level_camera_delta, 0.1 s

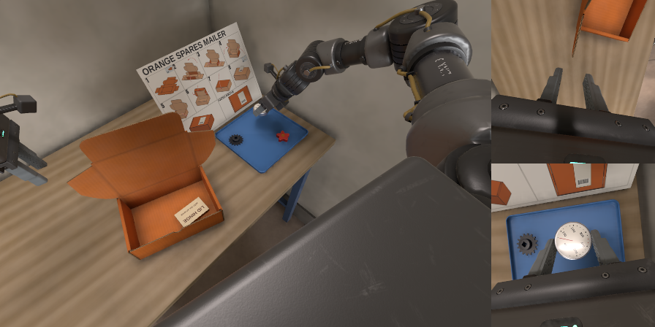R 60 597 665, -41 85 34, 64 0 77, 56. L -430 414 269, 8 100 4, 45 0 -89, 35. Base. Camera 687, 0 82 57, 100 0 0

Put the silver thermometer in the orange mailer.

R500488500500500500497 L500500500500500500500 B500500500
